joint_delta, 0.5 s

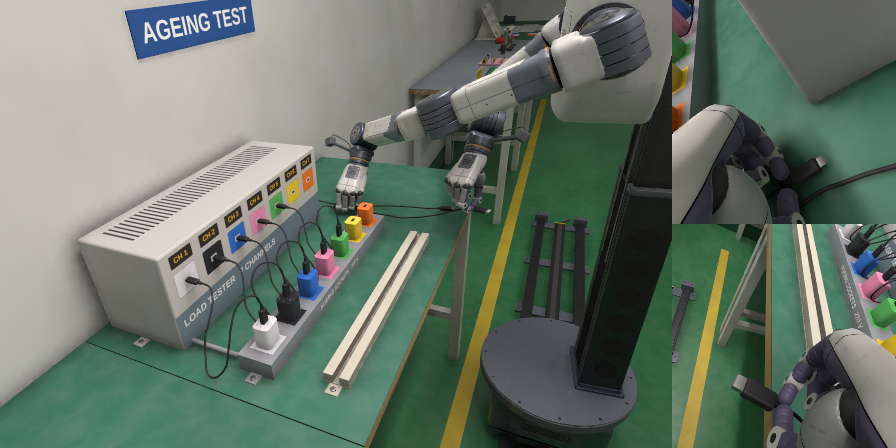R joints 48 6 -90 110 30 -67 43, 291 185 79, -11 6 -99, 47 89 0, 0, tips 17 37 107, 19 51 109, 7 45 63, -10 44 56, -22 42 51. L joints 64 -6 -94 31 45 -89 138, 649 94 -5, 13 -1 -99, -3 -100 0, 3, tips 17 -30 106, 19 -54 108, 7 -44 74, -10 -40 66, -21 -39 60. Torso joints 758. Base. Camera 243 1202 608, 32 -81 -49, -94 -33 -7

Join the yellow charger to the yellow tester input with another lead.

R501500501499501501499500t502512493i503489492m500500500r500500499l500500500 L498496499491500504497497t501491497i502510495m500500499r500500499l500500499 B500500500
